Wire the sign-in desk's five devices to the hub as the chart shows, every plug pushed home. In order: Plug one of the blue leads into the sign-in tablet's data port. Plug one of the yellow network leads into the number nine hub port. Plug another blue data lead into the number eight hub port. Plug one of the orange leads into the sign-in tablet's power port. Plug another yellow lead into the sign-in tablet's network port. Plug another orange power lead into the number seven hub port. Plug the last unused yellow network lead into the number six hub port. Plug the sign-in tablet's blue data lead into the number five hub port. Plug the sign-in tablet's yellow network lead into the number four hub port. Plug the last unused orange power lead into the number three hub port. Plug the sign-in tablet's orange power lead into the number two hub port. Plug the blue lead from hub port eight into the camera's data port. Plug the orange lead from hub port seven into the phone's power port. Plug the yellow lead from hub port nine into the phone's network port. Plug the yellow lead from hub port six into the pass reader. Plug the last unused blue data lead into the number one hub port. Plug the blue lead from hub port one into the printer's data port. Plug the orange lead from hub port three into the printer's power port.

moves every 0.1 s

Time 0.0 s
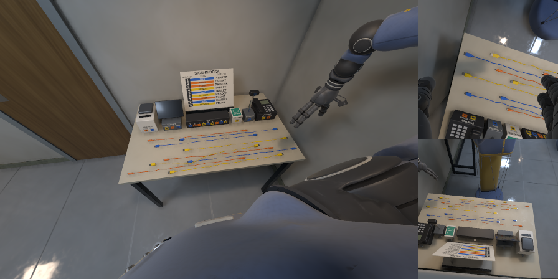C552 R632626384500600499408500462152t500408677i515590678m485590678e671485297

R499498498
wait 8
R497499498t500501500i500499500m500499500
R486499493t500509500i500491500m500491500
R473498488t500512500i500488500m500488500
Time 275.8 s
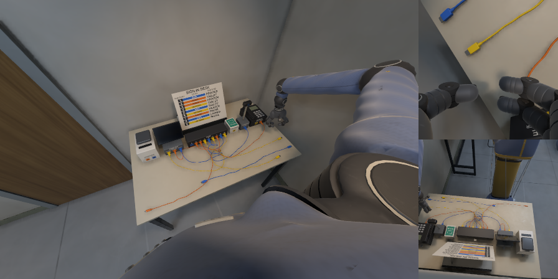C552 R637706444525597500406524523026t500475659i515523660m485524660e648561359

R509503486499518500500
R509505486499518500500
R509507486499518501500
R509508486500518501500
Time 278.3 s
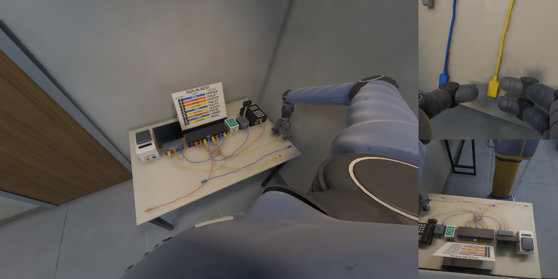C552 R648725429514597482450523583026t500475659i515523660m485524660e646573358

R500515498501501500500
R500512498e489511507
R499508499e489508507
R499504499
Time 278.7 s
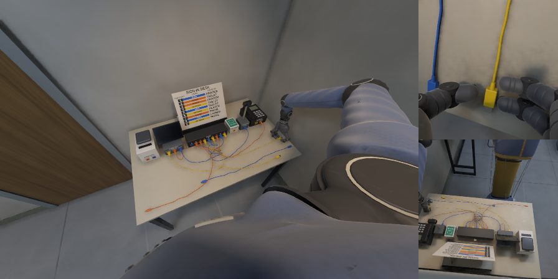C552 R648732429514597482450522584026t500475659i515523659m485523660e643576360

R499502498
hold
Ri500502502m500501501
Ri500502503
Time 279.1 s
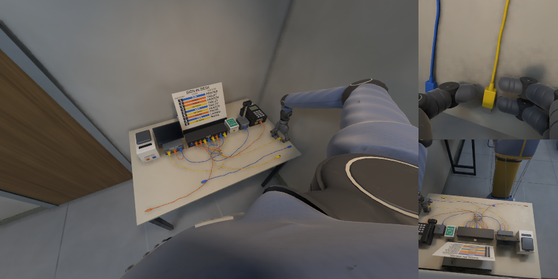C552 R648732429513598483450521584025t500475658i515522658m485523659e644577360

Rt500505500i500499502m500497501
Ri500497502m500496501
Rt500505500i500497502m500496501
Rt500503500i500497502m500496501
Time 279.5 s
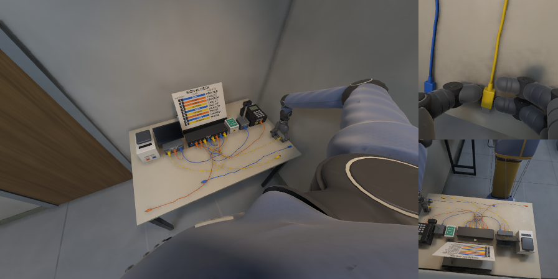C552 R648732429513598483450521584016t500480658i515518659m485518660e644577360

Rt500503500i500497501m500496500
Rt500503500i500496501m500495500
Rt500504500m500495500
Rt500498500i500496501m500501500
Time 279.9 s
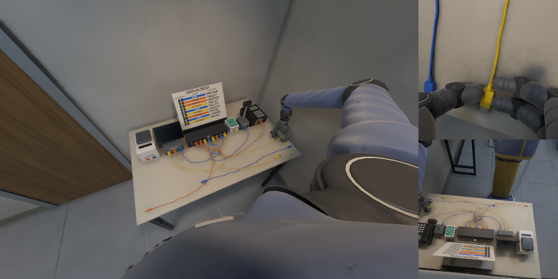C552 R648732429513598483450521584010t500483659i515515659m485516660e644577360

Ri500496501m500501500
Ri500496501
Ri500496500
Ri500495500
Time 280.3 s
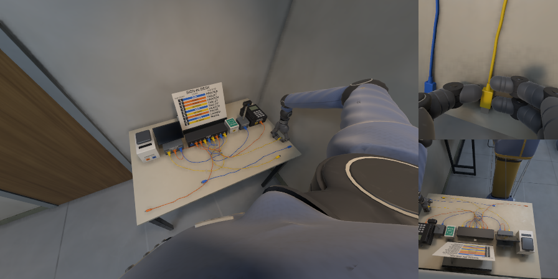C552 R648732429513598483450521584011t500480659i515511660m485516660e644577360

Ri500495500
Ri500495500
Rt500505498i500498499m500498499
Rm500497499
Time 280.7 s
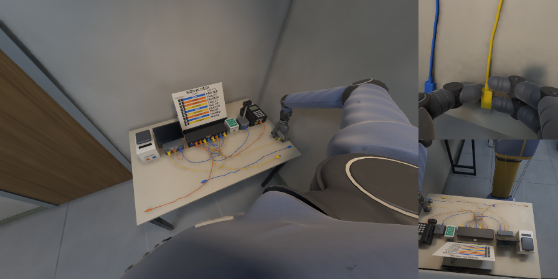C552 R648732429513598483450521584009t500481659i515508660m485516660e644577360

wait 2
Rt500504498i500498499
Rt500505498m500497499
hold
Rt500506497i500497498m500496498
hold
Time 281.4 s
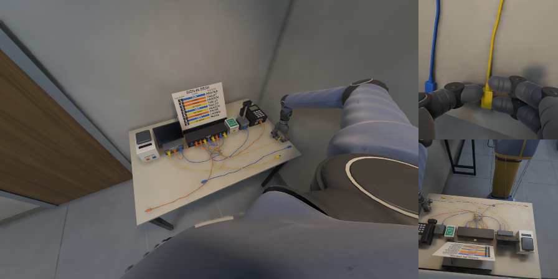C552 R648732429513598483450521584008t500482658i515509660m485516660e644577360

Rt500507497i500496498m500495498
hold
Ri500495498m500494498
hold
R501497498t500508496i500494497m500493497
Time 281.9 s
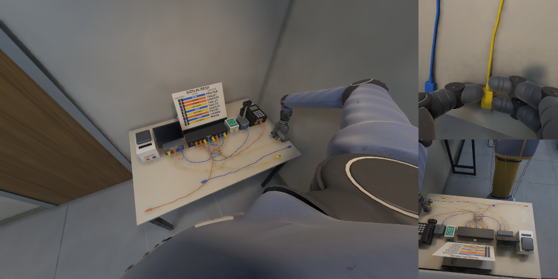C552 R648732429513598483450521584008t500482658i515509660m485516660e644577360

R501492498
R500484498t500509496i500492496m500492497
R499478498
R499474498t500510495m500491496
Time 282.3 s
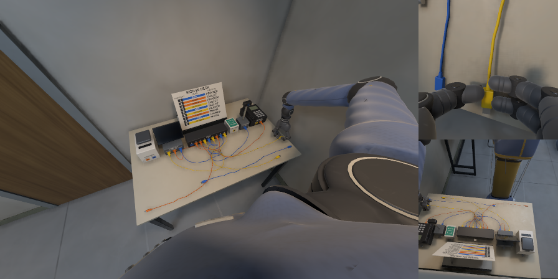C553 R648727429514598483450522584007t500483658i515509660m485515660e646573358

R499474498i500491495
R500482499t500511494i500490494m500490495
R499493499
hold
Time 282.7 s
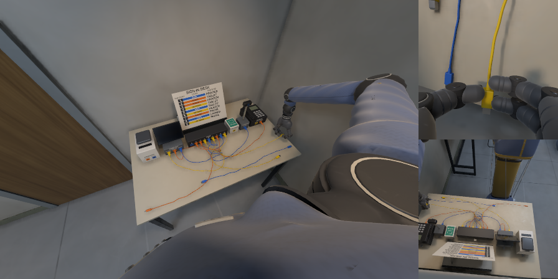C552 R648720429514598483450522584007t500484658i515510661m485515661e649570356

Rt500512494i500489494m500489495
R499497498500499500500
R497488500500493500500t500513493i500488493m500488494
R494478502501487501500
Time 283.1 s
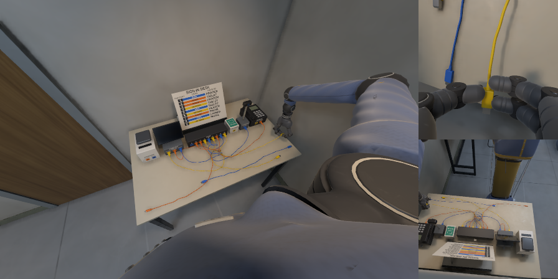C553 R647717429515598484444522580006t500484658i515510661m485515661e649569356

R492474503501484501500t500514492i500487492m500487493
R491475504501483501500
R487477507500483501500e498491503
R486479508500483501500t500515491i500486491m500486492e496492506
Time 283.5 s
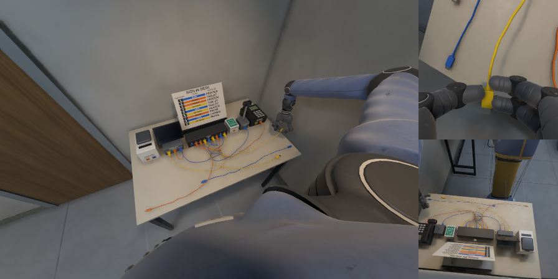C552 R643707433516598489425519564006t500484658i515510661m485515661e653563354

R483483510500483501500e495495505
R481486511501483501500e493495508
R480490511501483501500t500516490i500485491m500485492e491498510
R479493512500483501500
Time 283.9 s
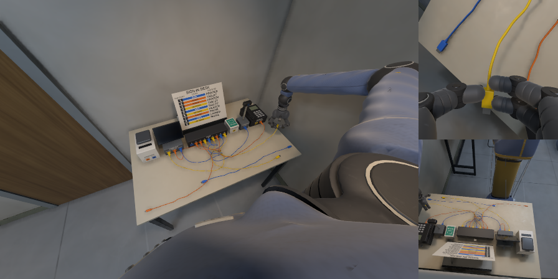C552 R635703438517598494411518542006t500484658i515510661m485515661e652560355

R478497513500483501500t500517489i500484490m500484491
R478499514501483501500
R479501513501483501500
R480504512500483501500
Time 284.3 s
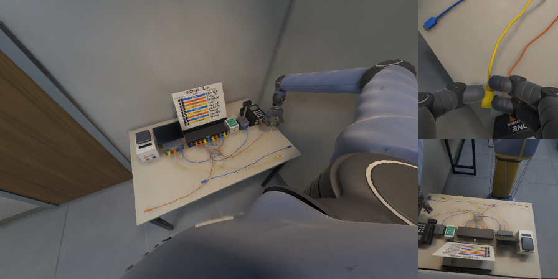C552 R626704444516599499403516518006t500484658i515510661m485515661e648560359

R480508511500483502500
R483513510500483502500
R487517507500483501500
R489519505501483501500e487508510
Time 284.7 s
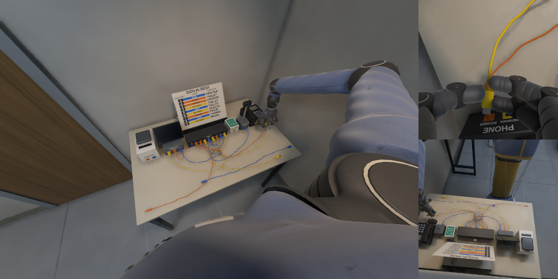C552 R619711449514599502401514492006t500484658i515510661m485515661e642563363

R492521504501483501500
R493522504500483502500
R494522505500483502500
R494521507500484501500
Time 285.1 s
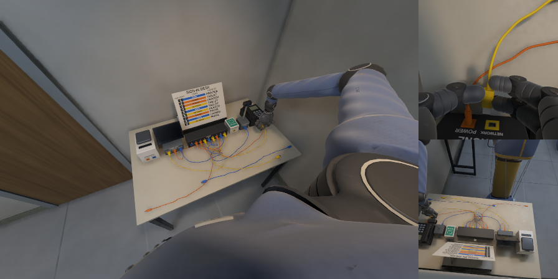C552 R617721452511599504406512466006t500484658i515510661m485515661e637566367

R492516511501489501500
R492511513
R492506513501499500500
R494502511
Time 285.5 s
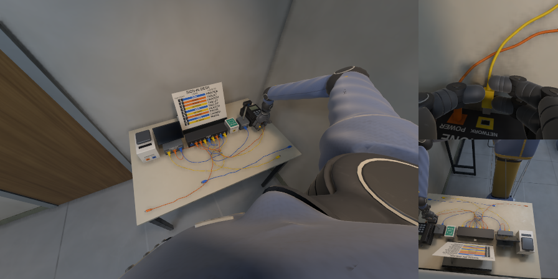C553 R613726458510599505409511460006t500484658i515510661m485515661e631571371

R497499505
R499498500
hold
hold
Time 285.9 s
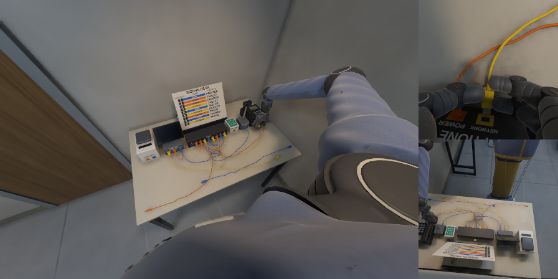C552 R613727459510599505409511460006t500484658i515510661m485515661e629572372

R499497501500500501500
R498497503499500502500
R498497503
R497498503
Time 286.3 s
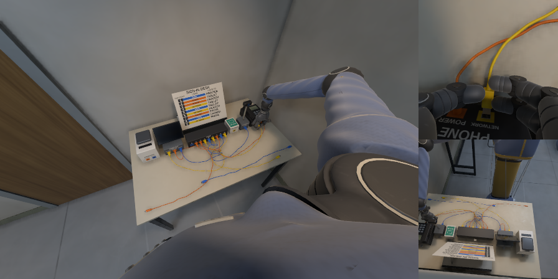C553 R612726461508600504409509460006t500484658i515510661m485515661e628572372

R497498503
R498498502
R498497502
R498497502
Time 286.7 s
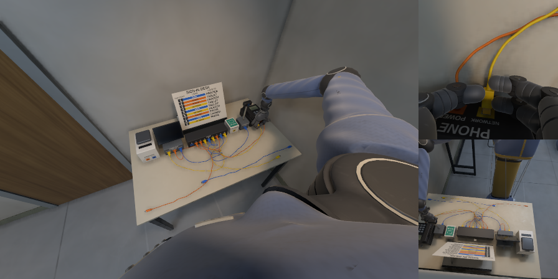C553 R612726462508600504409509460006t500484658i515510661m485515661e626573373

hold
R499498500
hold
hold
hold
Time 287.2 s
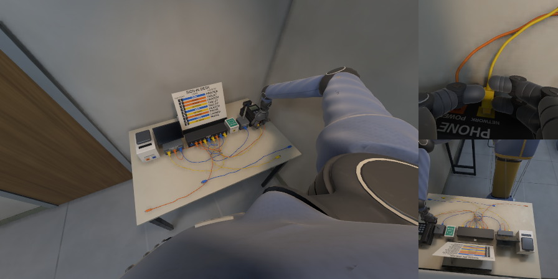C552 R612727462508600504409509460006t500484658i515510661m485515661e626573374

R498497502
R497497504
R496497506
R495497508
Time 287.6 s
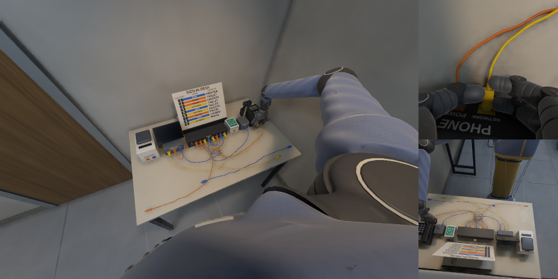C552 R611726464508600504409509460006t500484658i515510661m485516661e624573374

R494497509e483505509
R494497509
R496497506
hold
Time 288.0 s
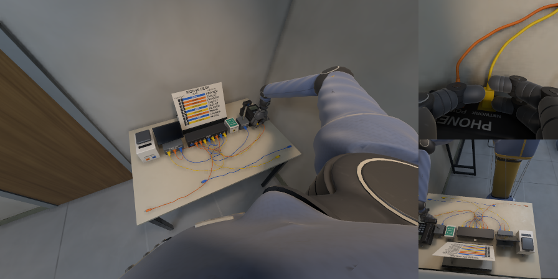C552 R611726466508600504409509460006t500484658i515510661m485516661e622573376

R498497502
R499497498
R500497498
R499498498
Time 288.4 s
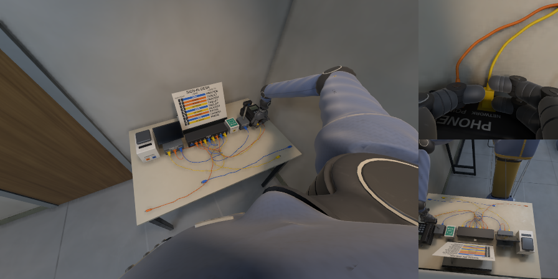C552 R611726465508600505409509460006t500484658i515510661m485515661e623573375

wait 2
Rt500515491i500486491m500486492
Rt500507495i500496495m500494495
R499497498t500497500i500508499m500503499
Rt500493501i500512499m500506499
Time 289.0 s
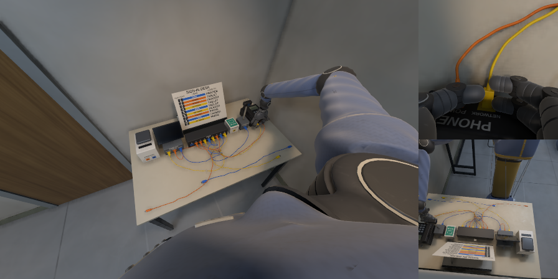C553 R611726465508600505409509460008t500484658i515511660m485517660e624572375

Rt500492501i500512500m500506500
Ri500507501
Rt500498500i500502500m500501500
hold
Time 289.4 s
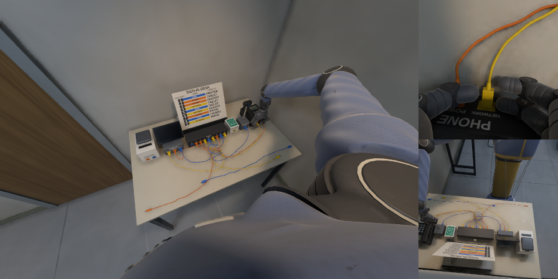C553 R611726465508600505409509460023t500476658i515522660m485522660e624572375

Rt500501500
R499499498
R498498498
R498498498
hold
R499498498
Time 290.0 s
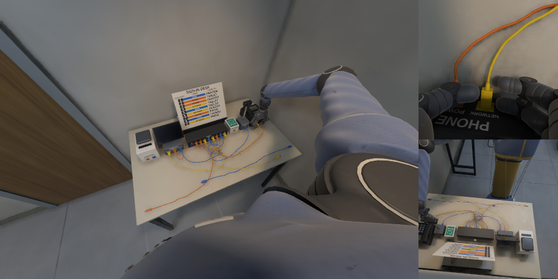C553 R610726464508600505409509460022t500477658i515522660m485522660e624572375

R499495498
R499492498
R500487497
R502482494
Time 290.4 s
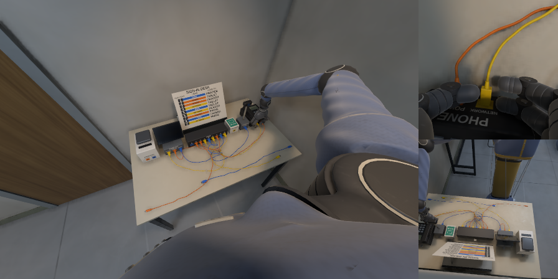C553 R610725464508600505409509460022t500477658i515522660m485522660e625571374

R505477488
R508473480
R507476481
R503487490
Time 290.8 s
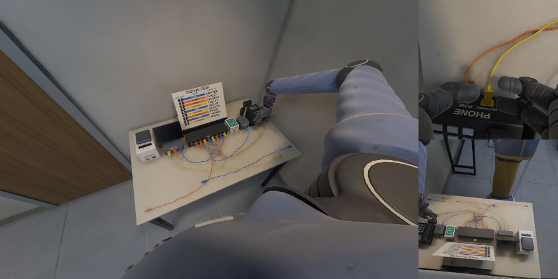C552 R613714458508600505409510460022t500477658i515522660m485522660e635564368

hold
hold
hold
R503492487500502500500t500498500i500502500m500502500
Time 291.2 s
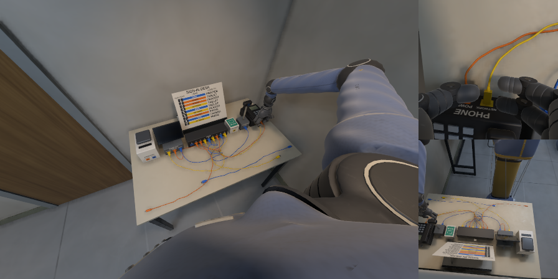C553 R613714457508600504409509460022t500477658i515522660m485522660e635564368

R506486475500504500500e516492489
R508484469500510500500
R507485468500516501500
R507488468500518501500
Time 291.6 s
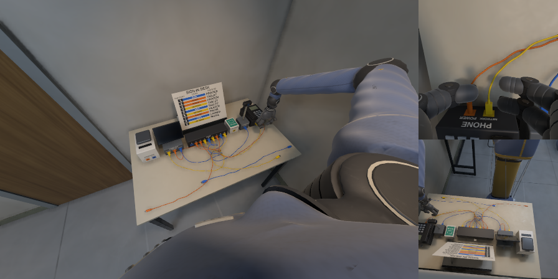C552 R616709446509600504404509474026t500475659i515524660m485523660e646560361

R506491468500518500500
R506493467500518500500
R507494466500518501500
R508495465500518501500
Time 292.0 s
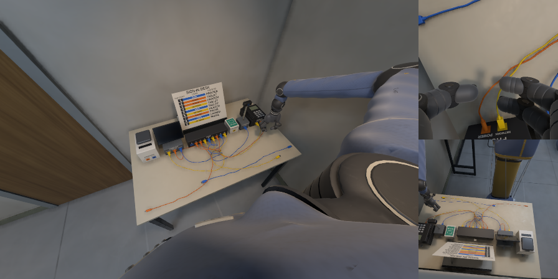C552 R618706434509600503400509498026t500475659i515524660m485524660e656559351

R508497465500518500500e515498483
R508499466500519500500e513497485
R507500466500519501500
R508500466500518501500
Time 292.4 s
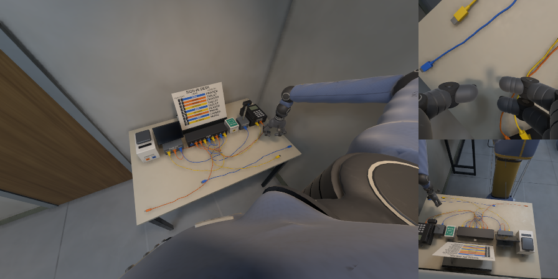C552 R622705418509600501405509529026t500475659i515524660m485524660e664557342

R508501466500518500500
R507504467500518500500
R507507466500518500500
R507509467500518500500
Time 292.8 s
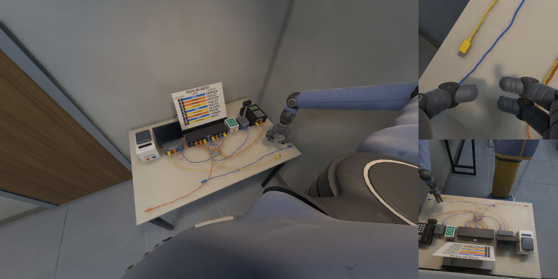C552 R626708403509600499416508554026t500475659i515524660m485524660e670558333

R507510468500518500500
R506514470500518501500
R506516472500518501500
R505516475500516500500
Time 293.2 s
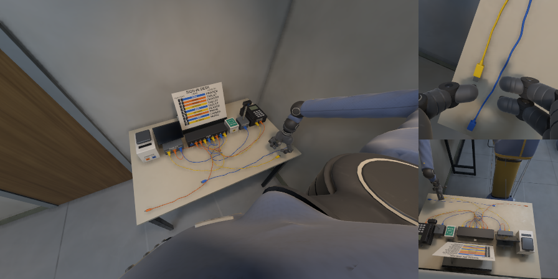C552 R629714391508600496435508575026t500475659i515524660m485524660e673558328

R504514479501513500500
R502508488501508500500
hold
R500498499
